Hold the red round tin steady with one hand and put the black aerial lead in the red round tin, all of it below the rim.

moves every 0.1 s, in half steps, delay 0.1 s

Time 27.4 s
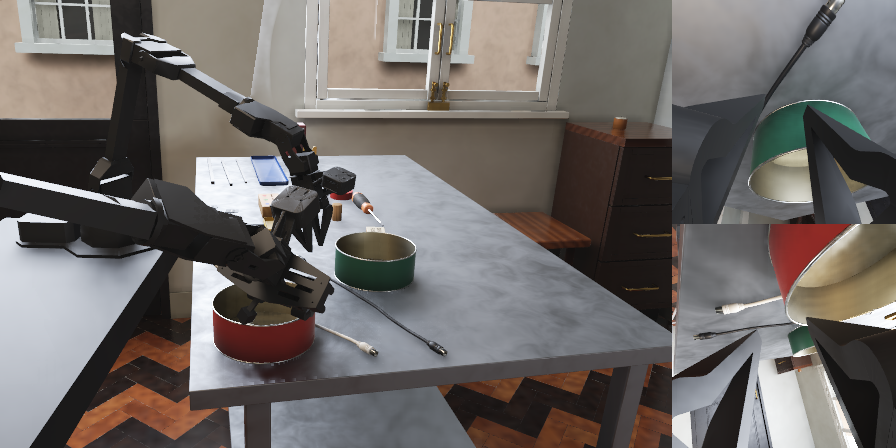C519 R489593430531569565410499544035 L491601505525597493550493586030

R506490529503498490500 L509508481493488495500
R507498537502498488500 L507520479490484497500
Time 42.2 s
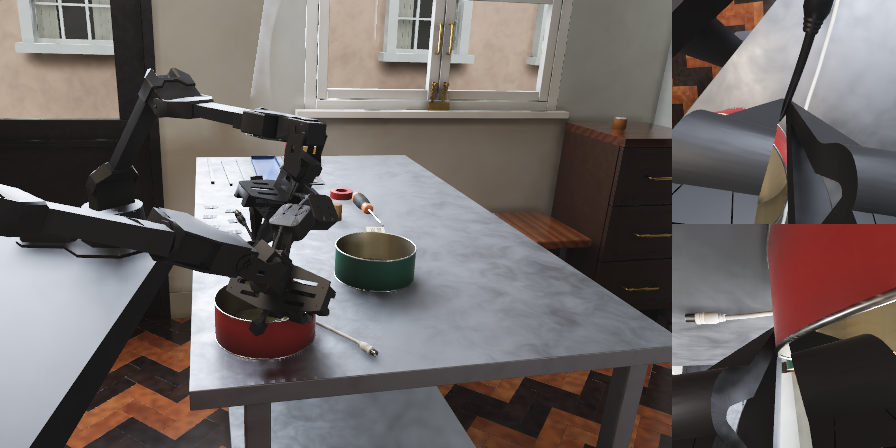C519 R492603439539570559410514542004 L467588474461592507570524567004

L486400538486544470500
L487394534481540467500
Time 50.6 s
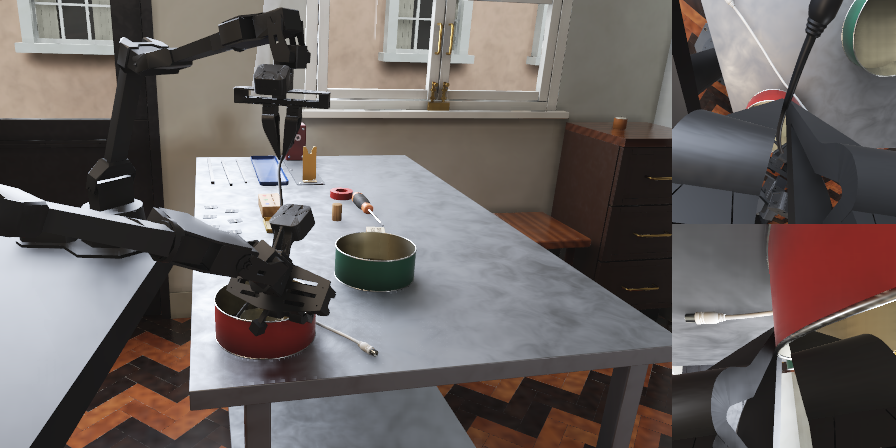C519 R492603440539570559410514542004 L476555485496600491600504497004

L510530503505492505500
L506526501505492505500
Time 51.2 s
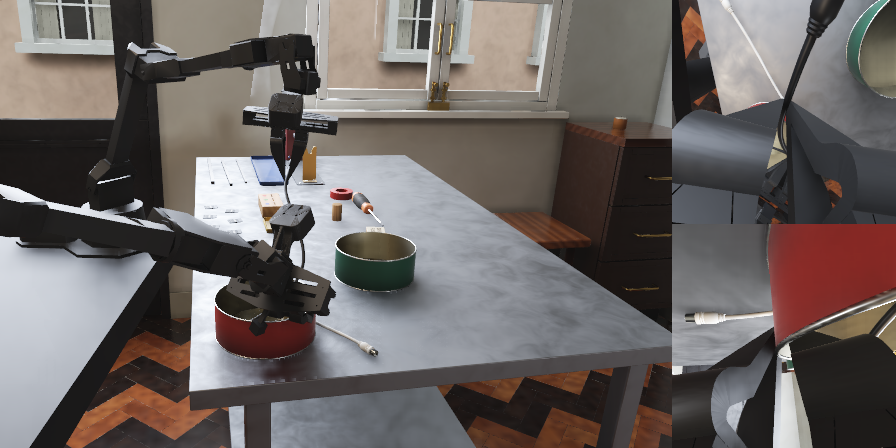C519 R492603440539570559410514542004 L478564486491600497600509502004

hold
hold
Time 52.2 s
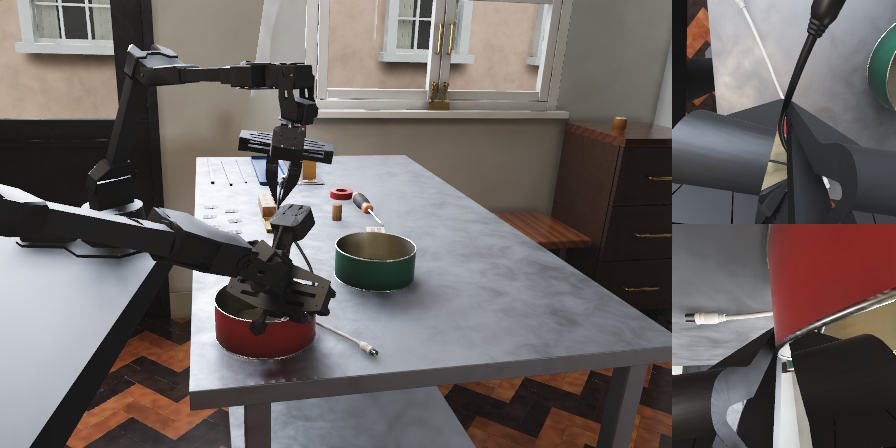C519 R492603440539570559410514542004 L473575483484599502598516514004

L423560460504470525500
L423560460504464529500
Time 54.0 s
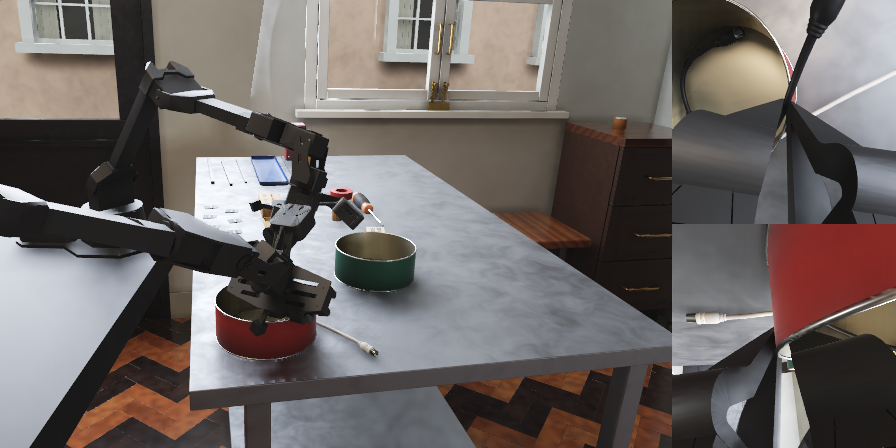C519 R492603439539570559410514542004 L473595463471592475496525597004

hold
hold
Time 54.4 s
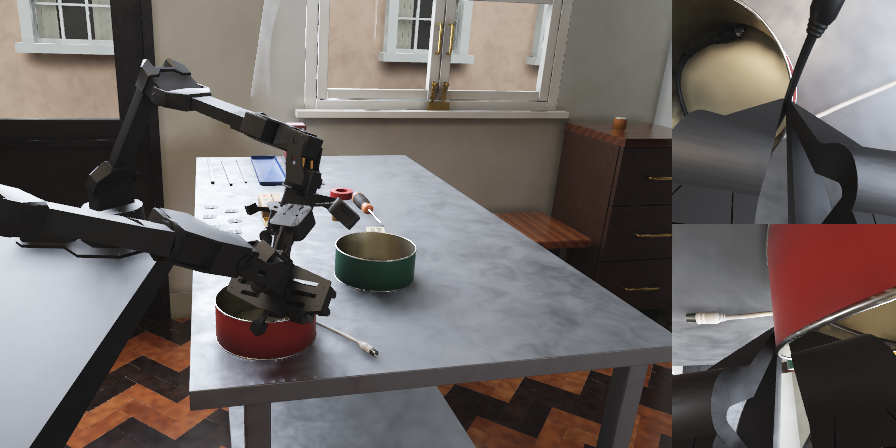C519 R492603439539570559410514542004 L472596463473593475492523597004

L507460481495482491500
L508460473494470489500
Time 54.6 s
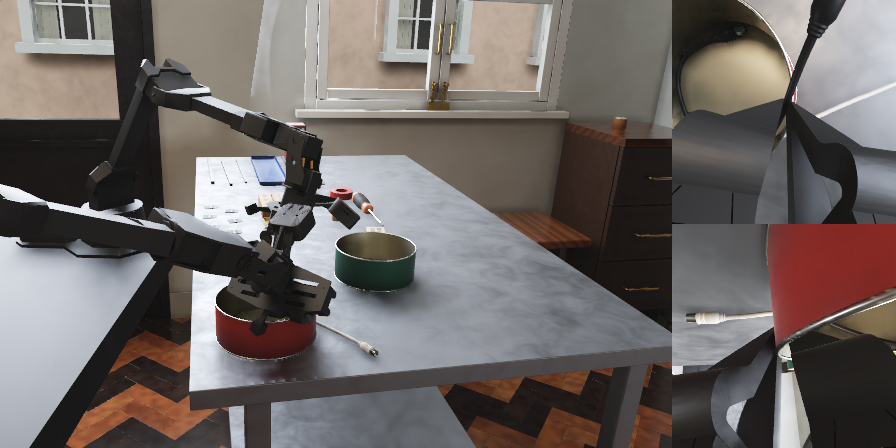C519 R492603439539570559410514542004 L473596463473593475490523597004

L509460467494462487500
L512464461496450485500
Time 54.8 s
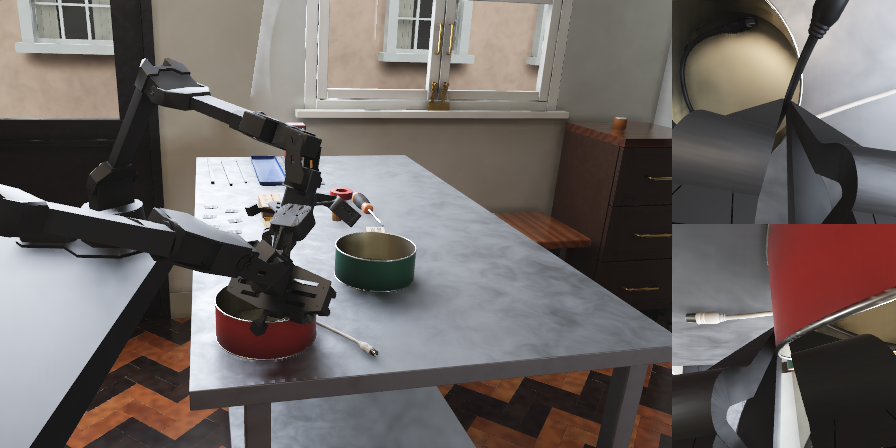C519 R492603439539570559410514542004 L474596461477593473481523595004

L514470460498436484500
L515474464503422480500
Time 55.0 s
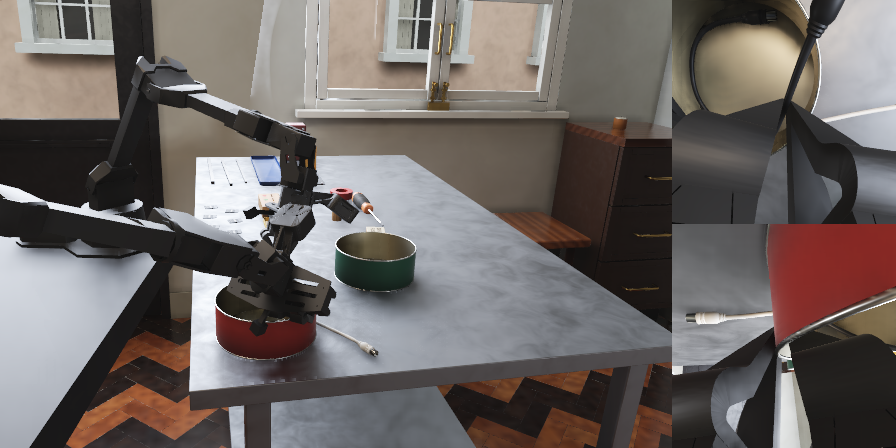C519 R492603439539570559410514542004 L474596459483594471467523592004

L512478471505412477500
L509478483512410475500
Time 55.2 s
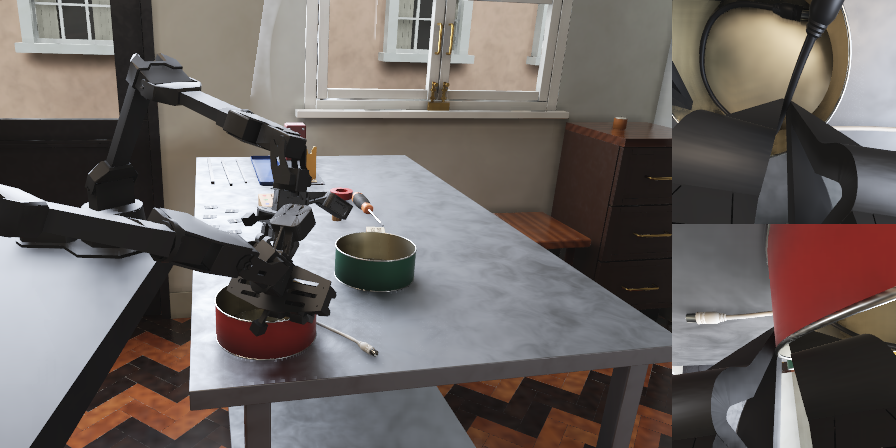C519 R492603439539570559410514542004 L475597456493595471447521582004

L505478493516416476500
L506486499521432481500
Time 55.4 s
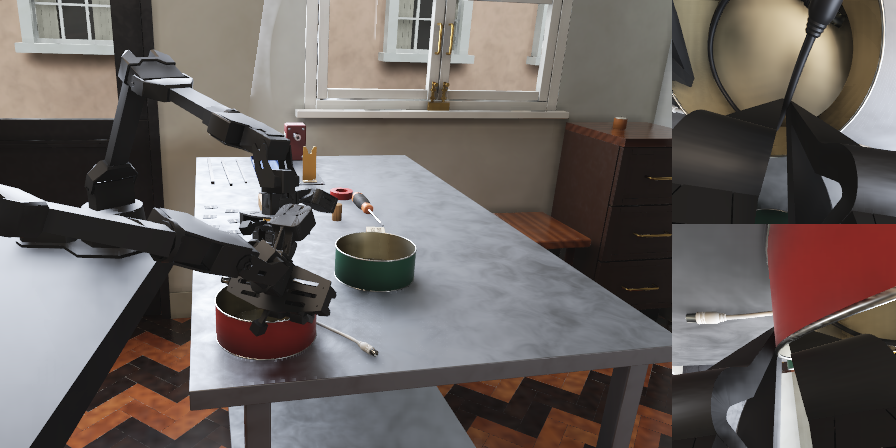C519 R492603439539570559410514542004 L476598455505597476428520566004

L510494499524448487500
L510496499523464493500
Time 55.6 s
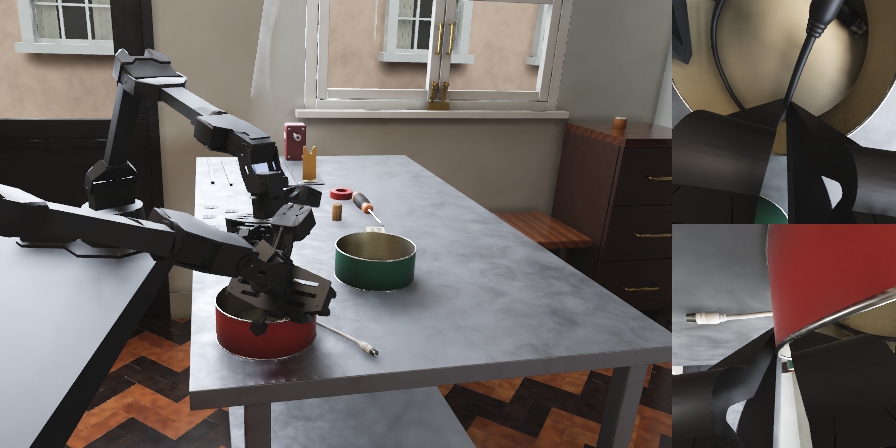C519 R492603439539570559410514542004 L475599455512598484417519552004

L510500497520476499500
L508494497512486500500
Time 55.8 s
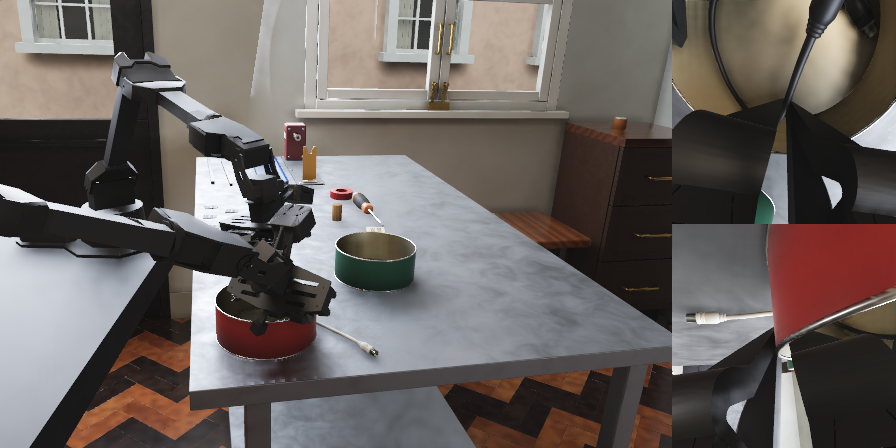C519 R492603439539570559410514542004 L475600456513599493412515545004

hold
L510482497501496496500
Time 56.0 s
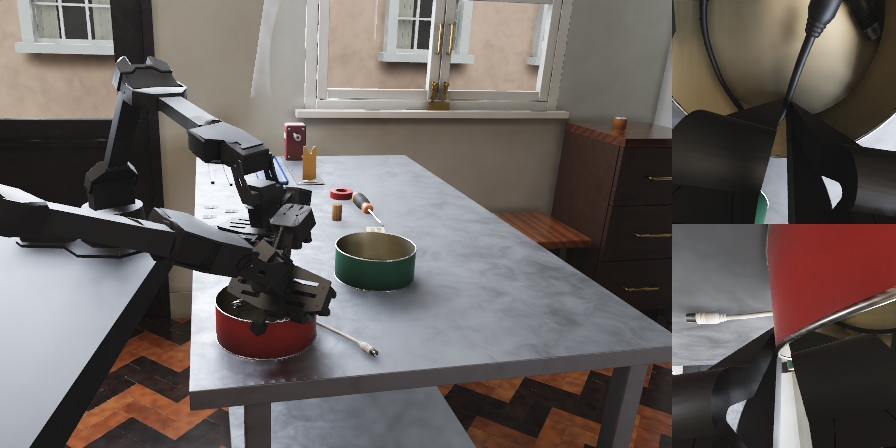C519 R492603439539570559410514542004 L475601456512599498410512542004

hold
L509480495499496496500
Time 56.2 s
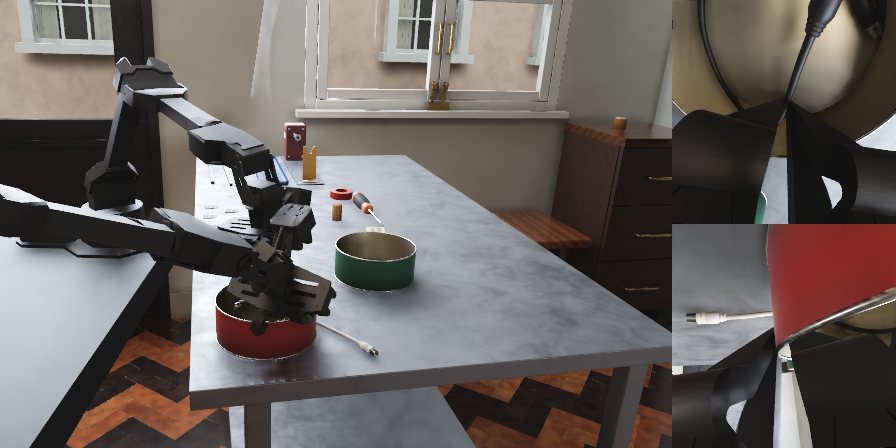C519 R492603439539570559410514542004 L475601456512599499410511542004

L503480492501486496500
L497478490502472498500
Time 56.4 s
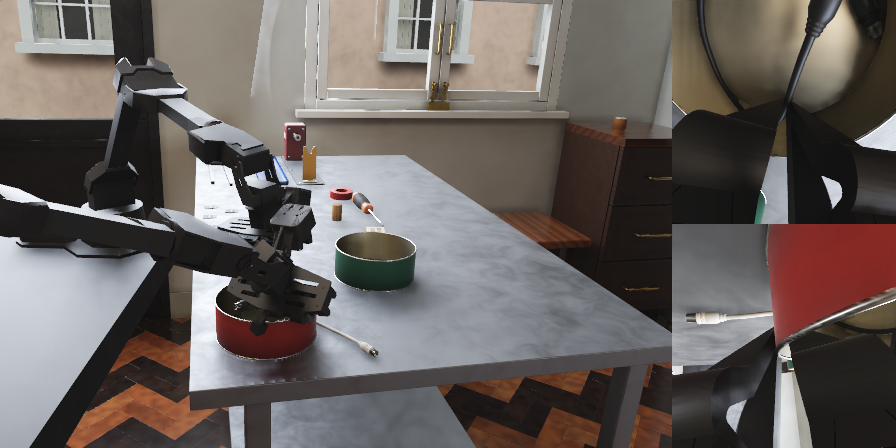C519 R492603439539570559410514542004 L475602456512599499409511541004

L491476491504460501500
L487474492506452503500
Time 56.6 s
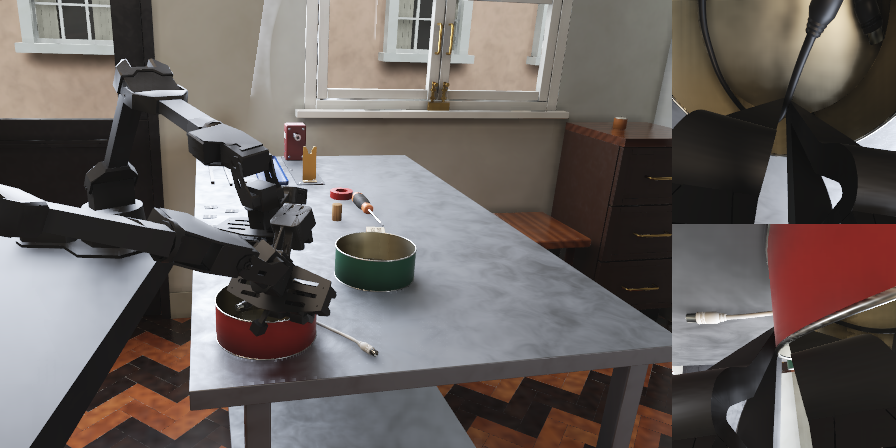C519 R492603439539570559410514542004 L475601456511599501407510535004

L485474494507446505500
L485474494509442507500
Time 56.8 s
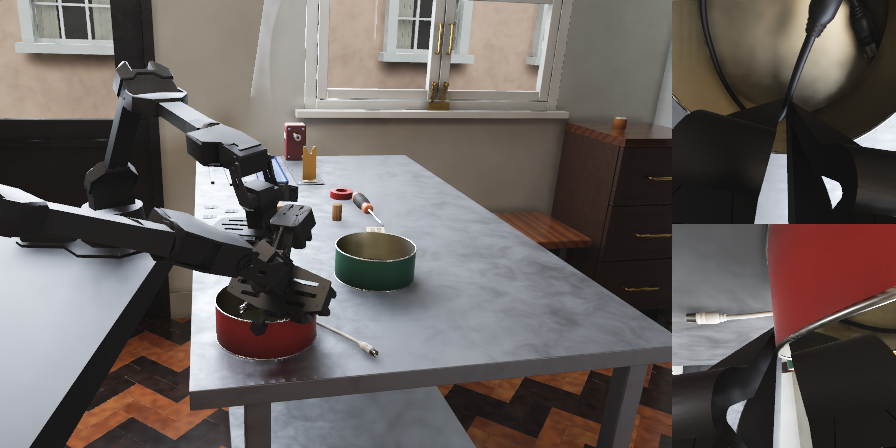C519 R492603439539570559410514542004 L473601456509599506402507519004

L485478494507442509500
L487484494504444511500
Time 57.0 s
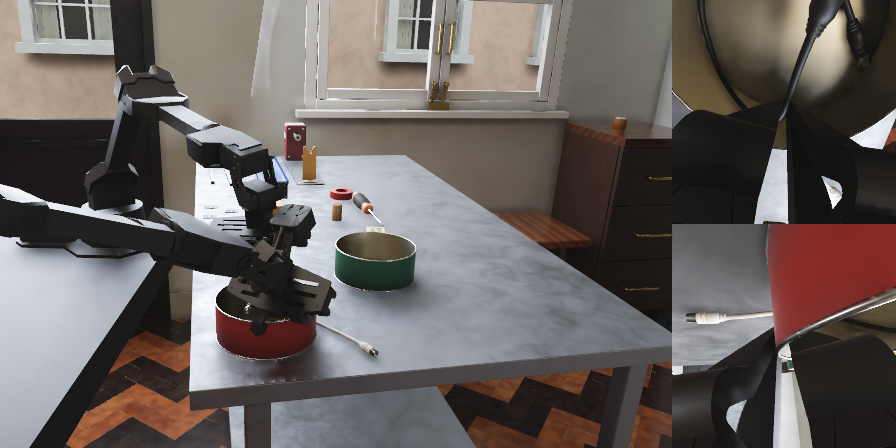C519 R492603439539570559410514542004 L472600456504599511400504502004

L490490497503448510500
L496496499503452510500
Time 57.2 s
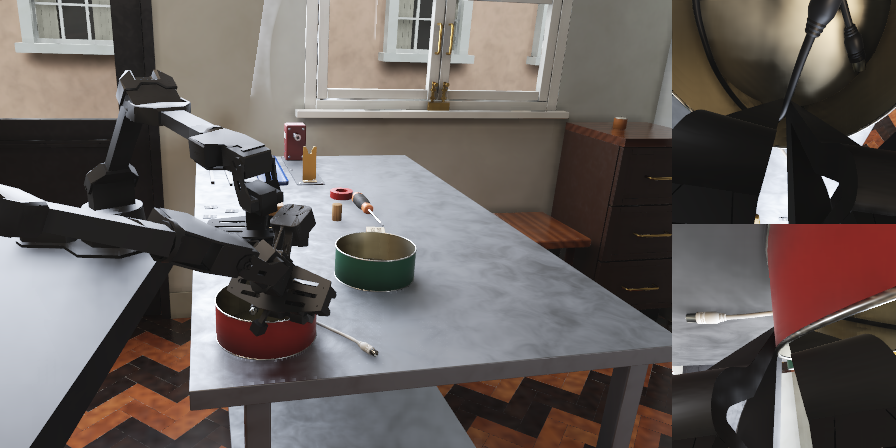C519 R492603439539570559410514542004 L470601456499599513401501486004

L502500502501458510500
L506504503499464510500
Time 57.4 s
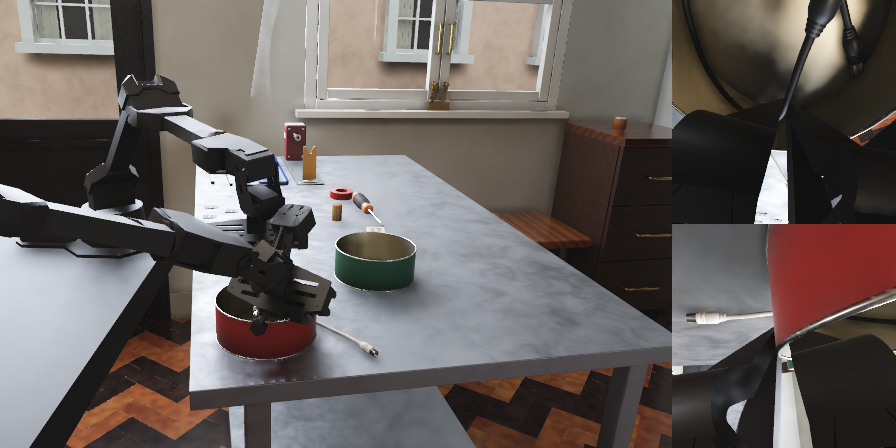C519 R492603439539570559410514542004 L468602456493599514403497474004

L506508501495468509500
L506512501495472509500
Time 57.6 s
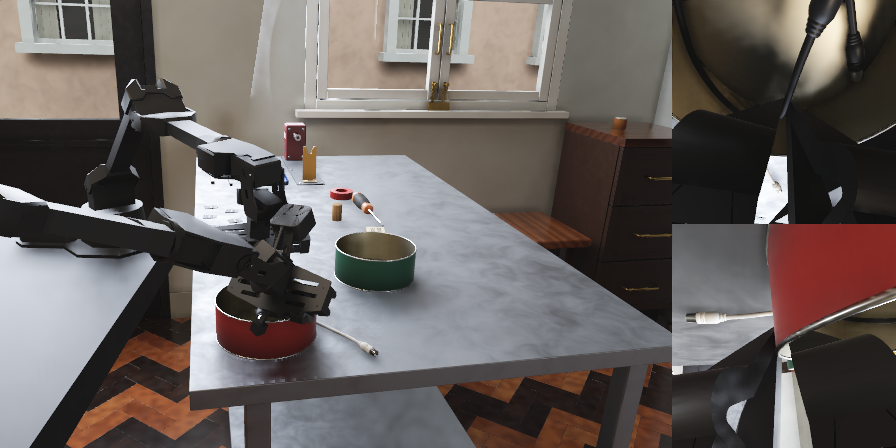C519 R492603439539570559410514542004 L468604456489598514406494465004

L506514501495476507500
L506514501495480505500
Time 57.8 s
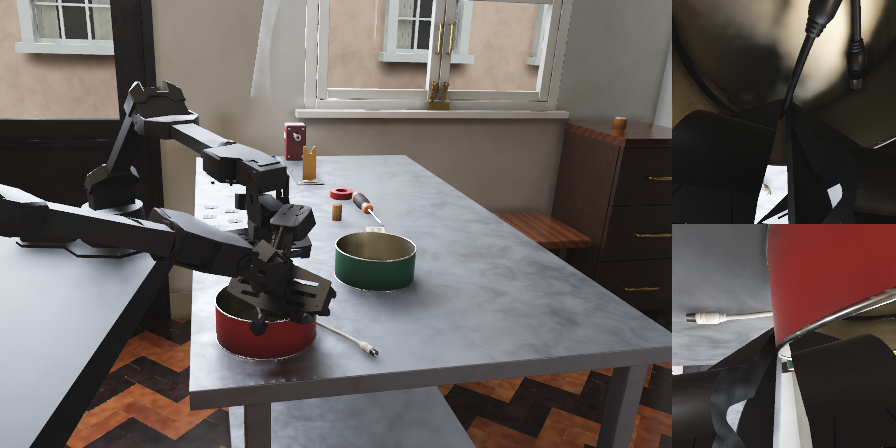C519 R492603439539570559410514542004 L467606456484598512409491459004

hold
L506498503
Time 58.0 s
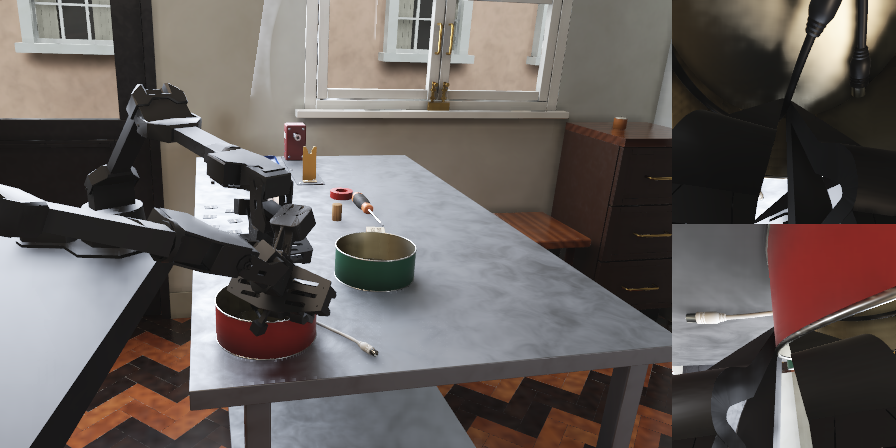C519 R492603439539570559410514542004 L467607456482598511412489455004

hold
hold
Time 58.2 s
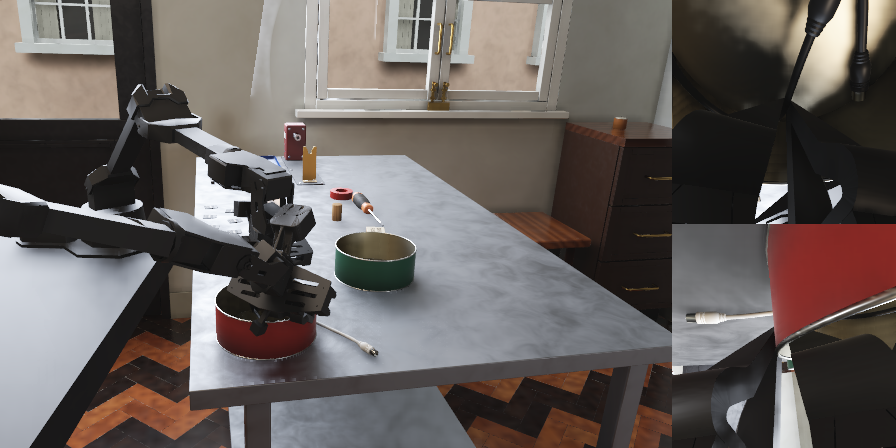C519 R492603439539570559410514542004 L467608456482598510412488454004

hold
L510480503494492497500
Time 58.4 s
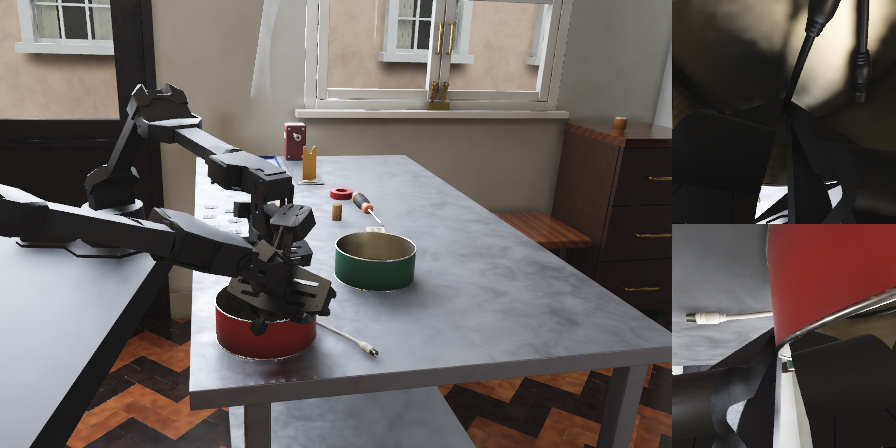C519 R492603439539570559410514542004 L467608456481598510412488454004

L512472504489488494500
L512472504487486492500
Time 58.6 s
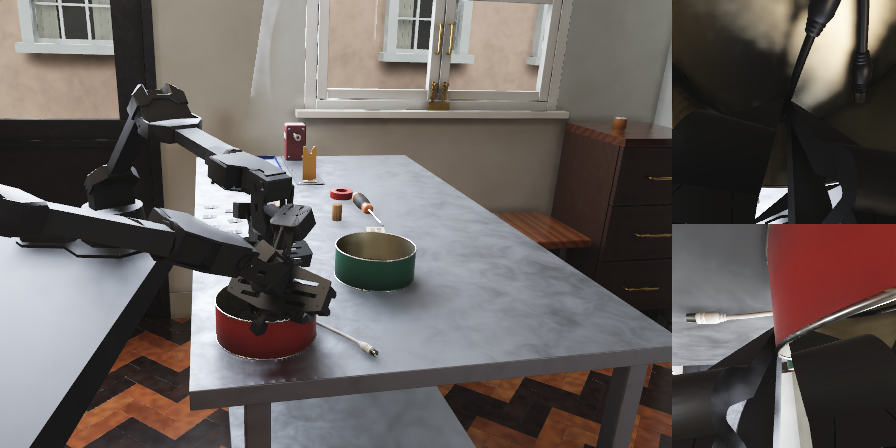C519 R492603439539570559410514542004 L467609456481598510413488453004

L512468504485484492500
L510466501485484494500
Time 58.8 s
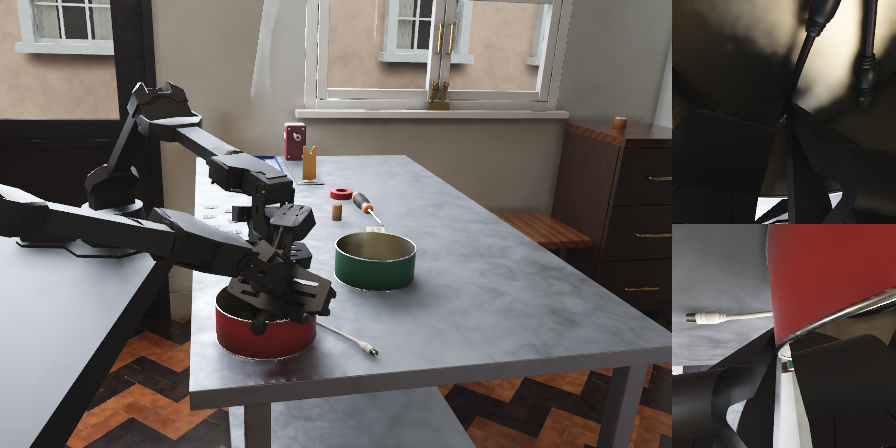C519 R492603439539570559410514542004 L467610456481598507414487450004

L508468499484484498510
L509470495488486502509
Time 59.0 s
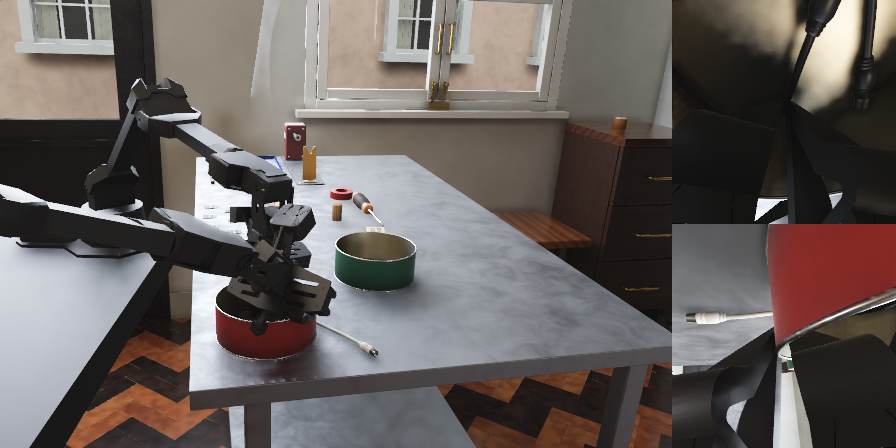C519 R492603439539570559410514542004 L467610456481598504416486447004

L507472491489488506507
L506474489489490506500
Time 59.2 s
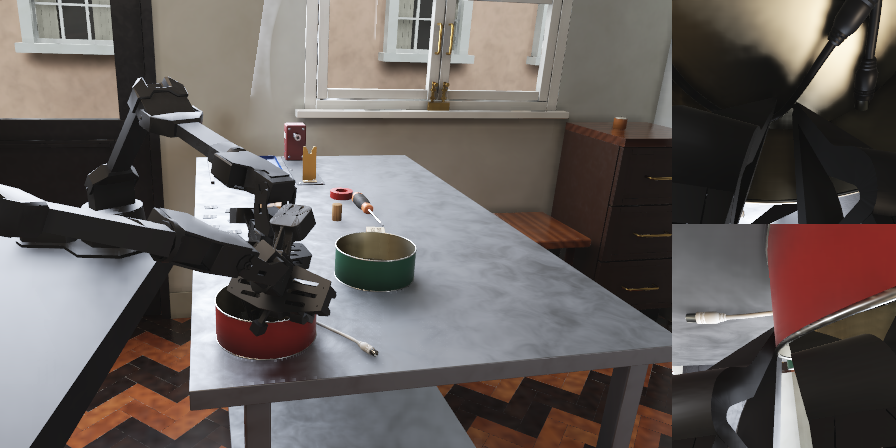C519 R492603439539570559410514542004 L467610456479598501418483445014

L504480486491492507500
L505484491493494505500
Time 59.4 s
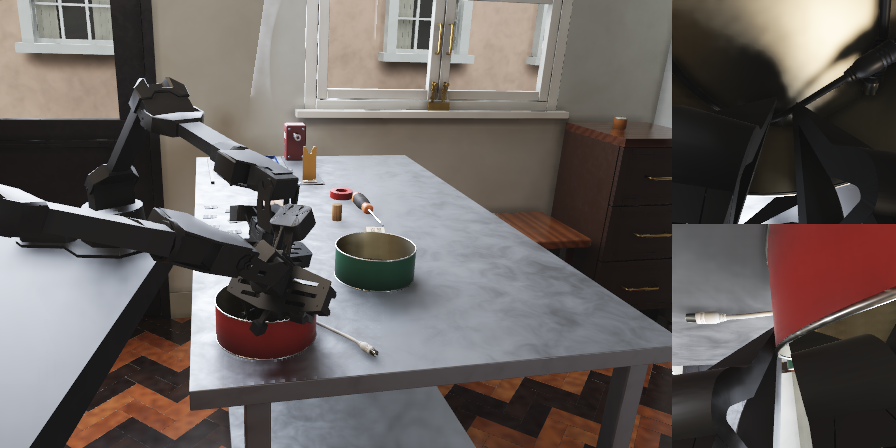C519 R492603439539570559410514542004 L466609455476597499420480444014

L507484493
hold
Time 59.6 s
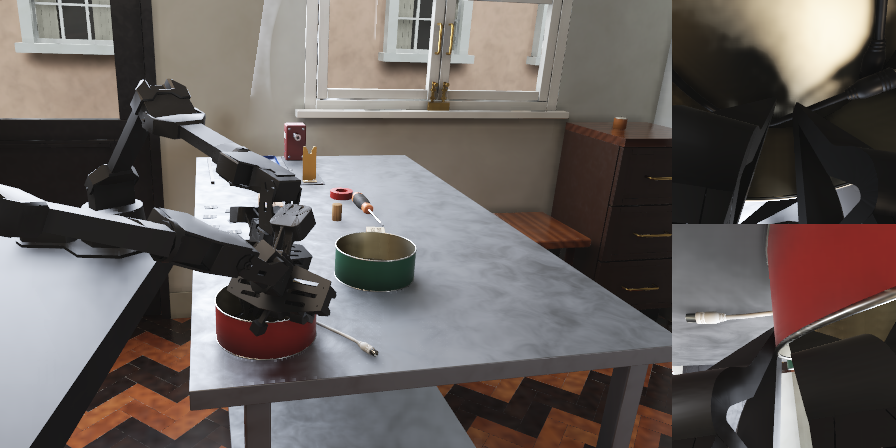C519 R492603439539570559410514542004 L466610454474597498421477443014

hold
L510466497493498493500
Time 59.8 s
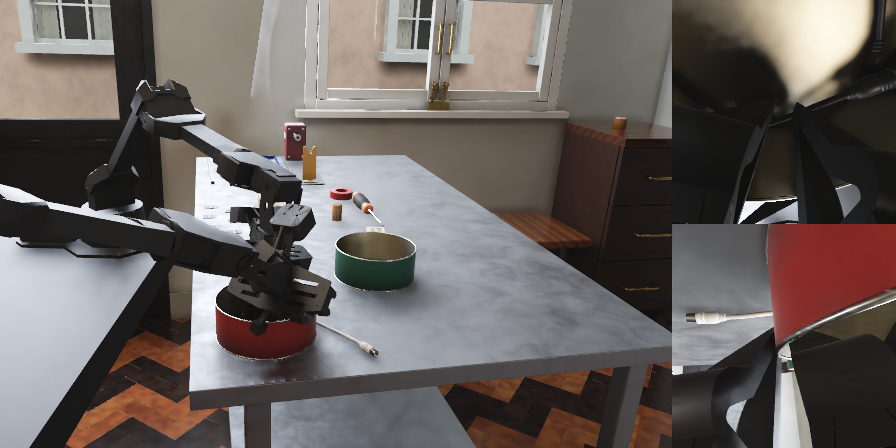C519 R492603439539570559410514542004 L466610454473596498421477443014

L508450497490500486500
L508436497486502482500
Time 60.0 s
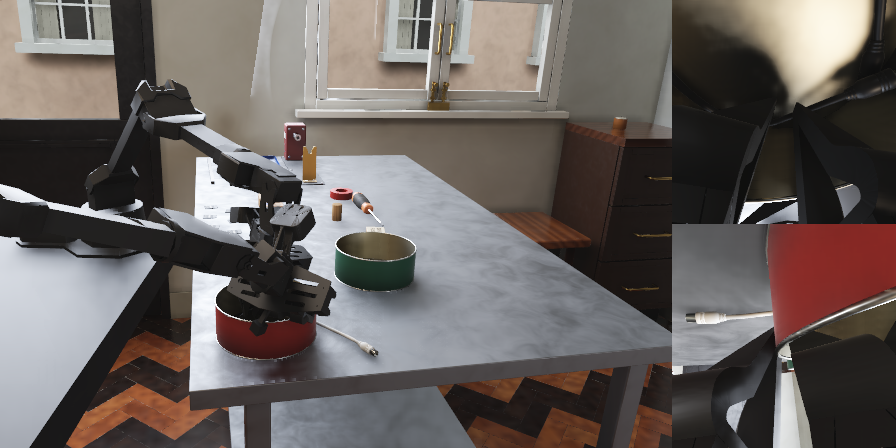C519 R492603439539570559410514542004 L466610454474596497421477443014

L509424495487504478500
L509416493487504476500
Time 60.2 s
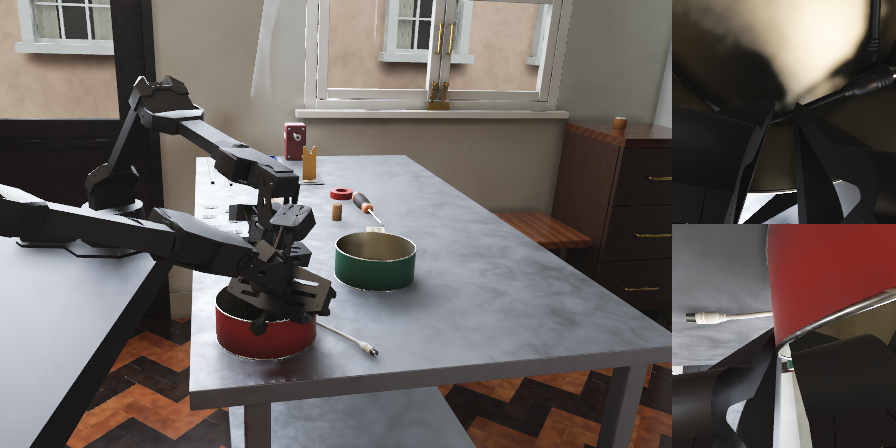C519 R492603439539570559410514542004 L466609455476597496421478443014

L507414493490504474500
L501406494490504472500
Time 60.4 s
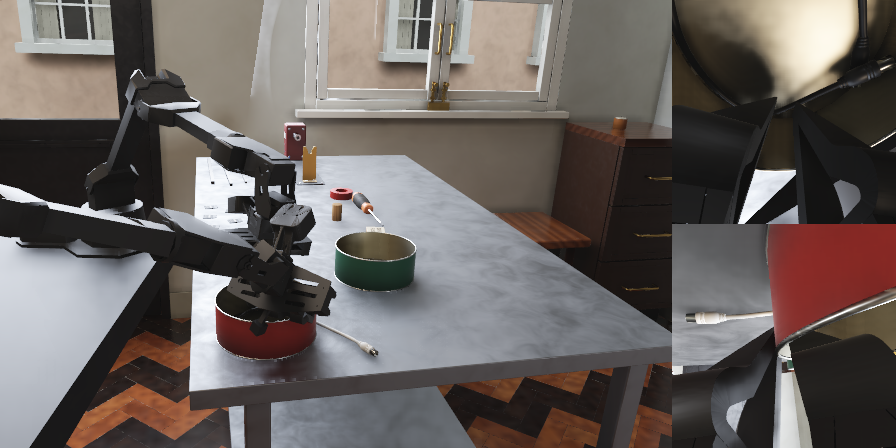C519 R492603439539570559410514542004 L467604455482598494419481444014

R505468507507500497526 L496398501490506468507
L487388518489506464500
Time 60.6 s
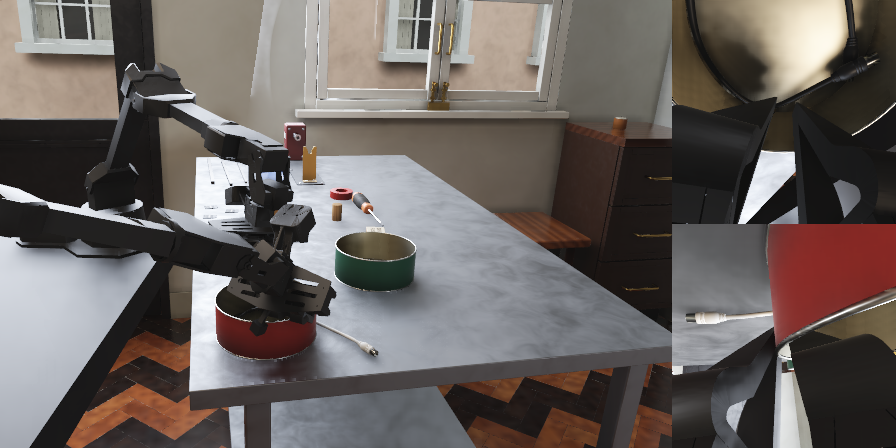C519 R492603439539570559410514542004 L467599455488599493417486445014

L479378535486508460516
L466372556482510455500
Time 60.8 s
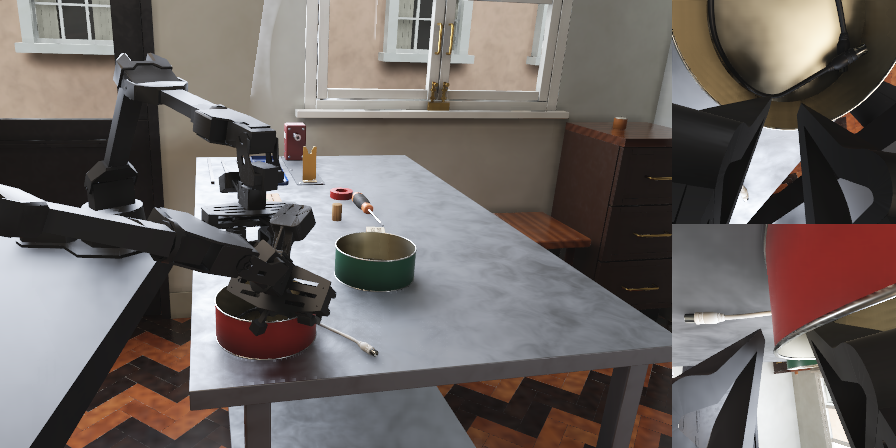C519 R492603440538570560410513542030 L466593457496600492416492447030

R505468505 L455370572478512454506
R504462503 L450378582476510456500
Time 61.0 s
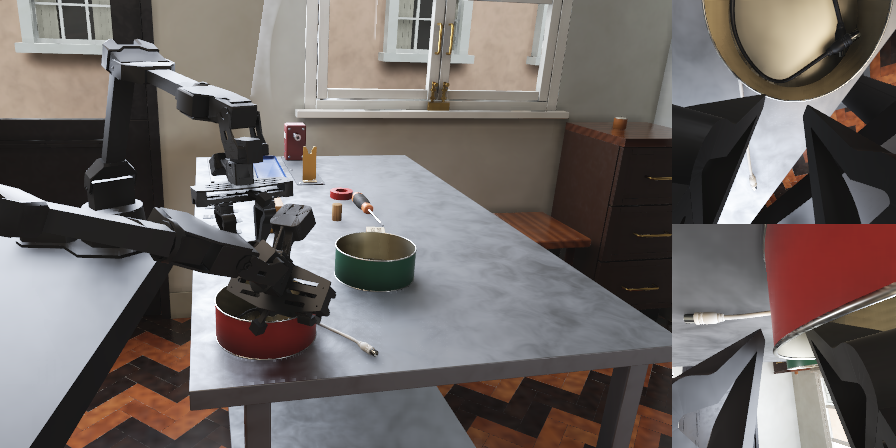C519 R492603440538570560410513542030 L464585461506599488414499449036

R500456498 L450392580476508460500
R495440491 L465422560482504471500
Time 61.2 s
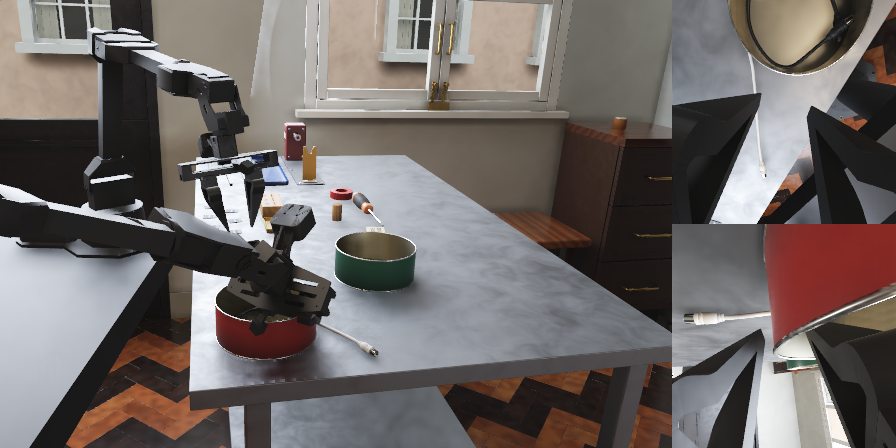C519 R492603440538570560410513542030 L460576468517597482413506451036

R488420482 L483450536488502482500
R484396471
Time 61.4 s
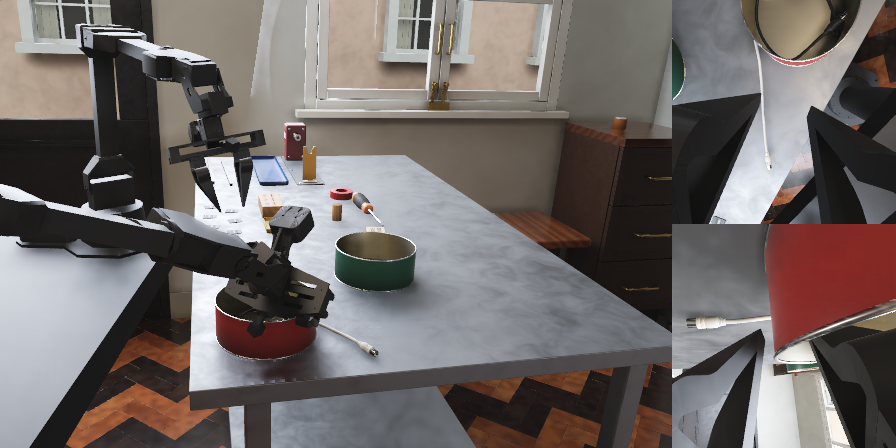C519 R491603439538571559410513542030 L456571472523595477413510452036

R479386463507502493505
R471380449
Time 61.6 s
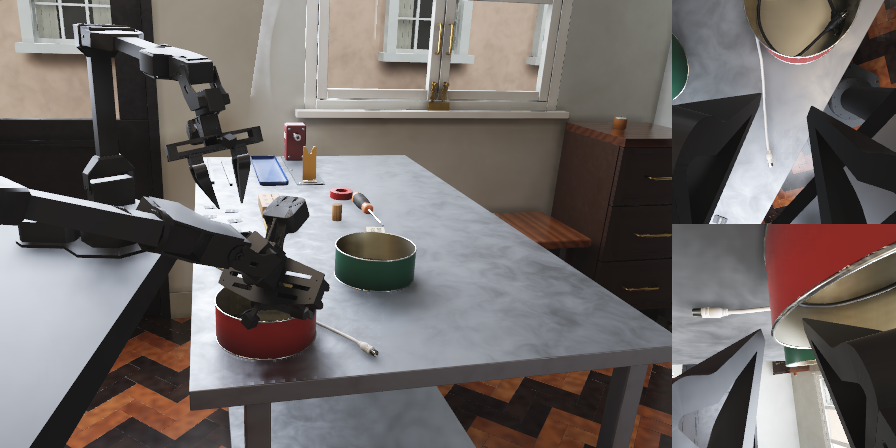C519 R489598436538571560410513541031 L456571473524594477413510452036

R463376438507502495503
R456376431
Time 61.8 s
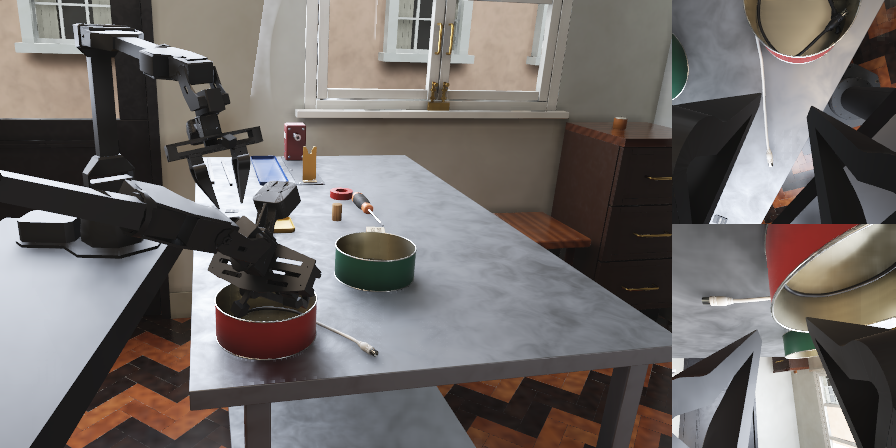C519 R486592433538571559410513542038 L456571473524594477413510452036

R452382430
R454398439
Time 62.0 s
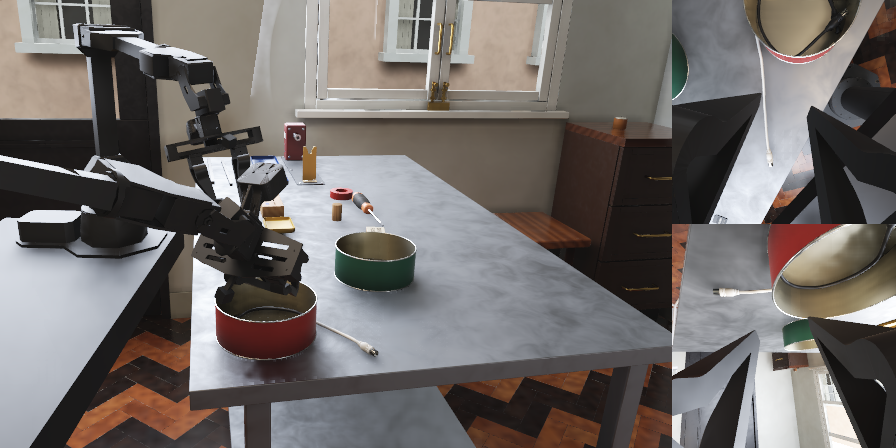C519 R482585427538571560410513542038 L456571473524594477413510452036

R461414450
R473432462505502495500
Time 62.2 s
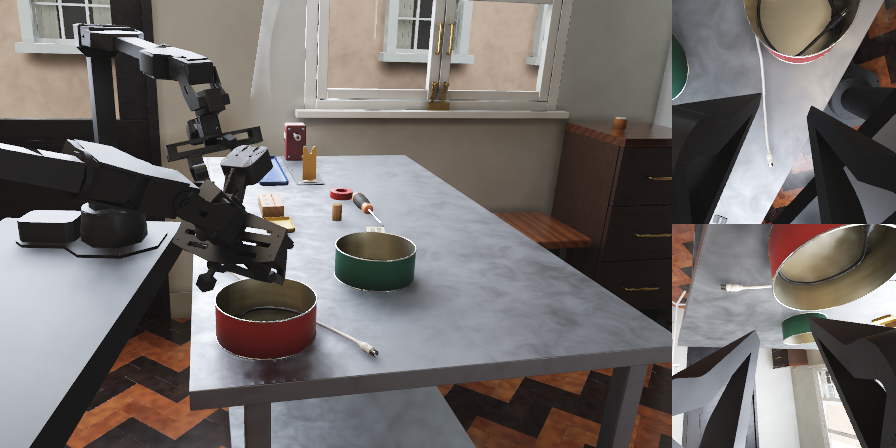C519 R478579423538570560410513542038 L456571473524594477413510452036

R482446473505502495503
R490456482
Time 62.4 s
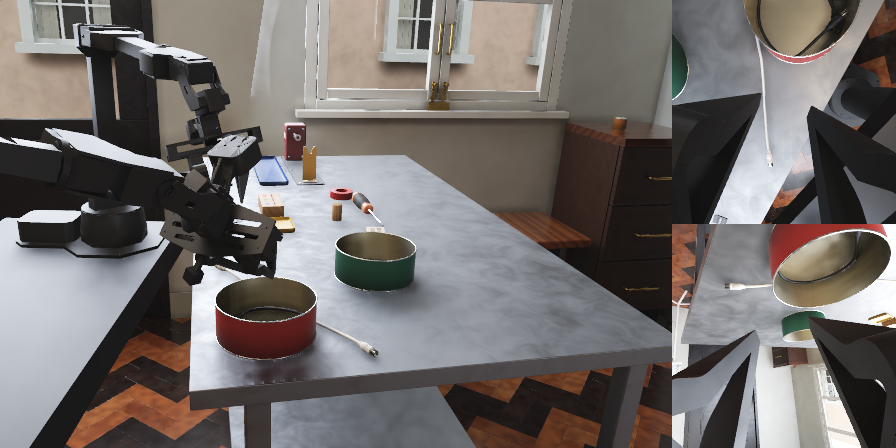C519 R476576420538570560410513542038 L456571473524594477413510452036

hold
hold
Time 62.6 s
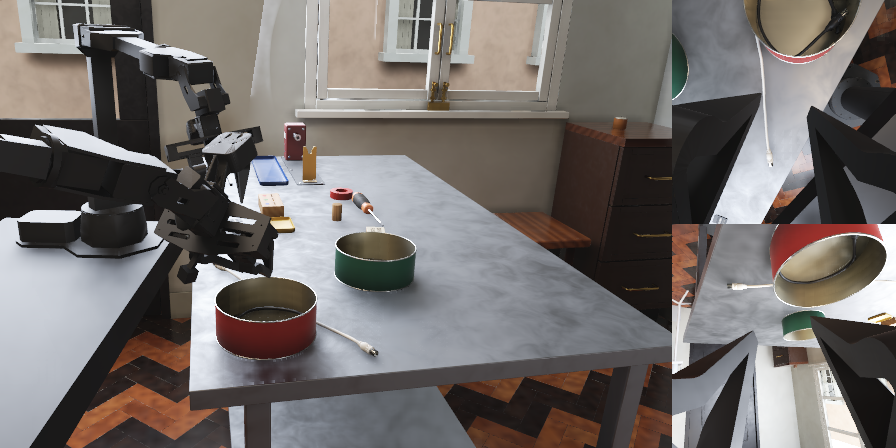C519 R475575419539570560410514542041 L456571473524594477413510452036

hold
hold
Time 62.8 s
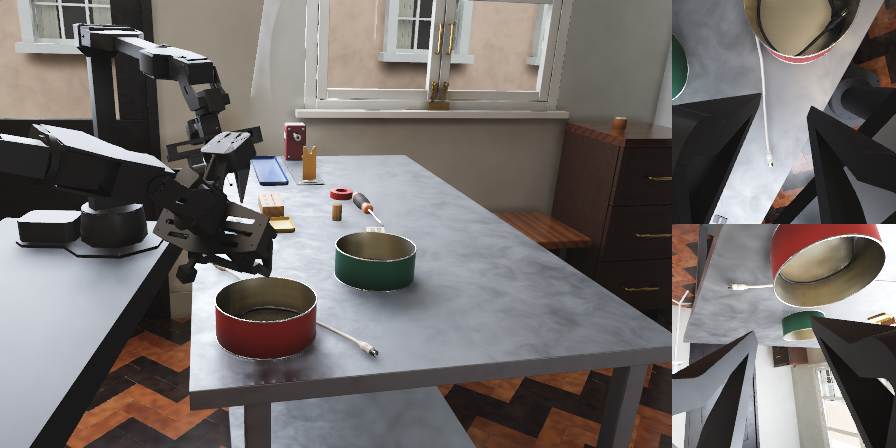C519 R475575419539570560410514542041 L456571473524594477413510452036

hold
hold
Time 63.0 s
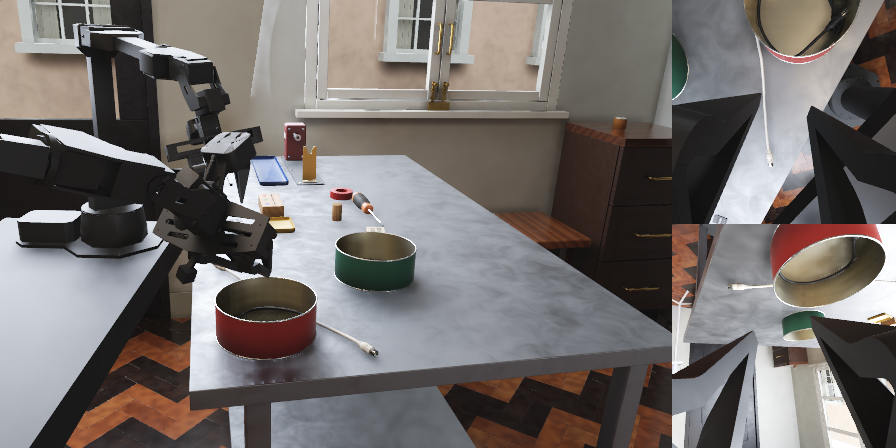C519 R475575419539570560410514542041 L456571473524594477413510452036

hold
hold
